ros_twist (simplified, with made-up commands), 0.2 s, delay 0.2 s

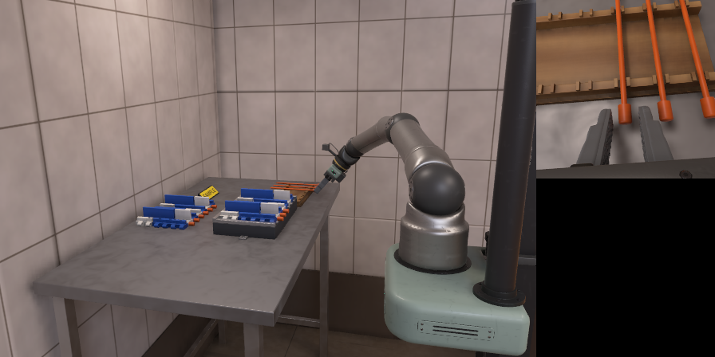R 399 -686 32, 64 -3 -76, -5 -100 0, 24. Base. Camera 149 1017 507, 25 -94 -24, -97 -25 -2

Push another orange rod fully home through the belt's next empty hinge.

twist: {linear: {x: 0.000, y: 0.000, z: 0.000}, angular: {x: 0.00, y: 0.00, z: -0.04}}
gripper: {position: 0.000}
cmd_vel: {linear: {x: 0.000, y: 0.000}, angular: {z: 0.00}}
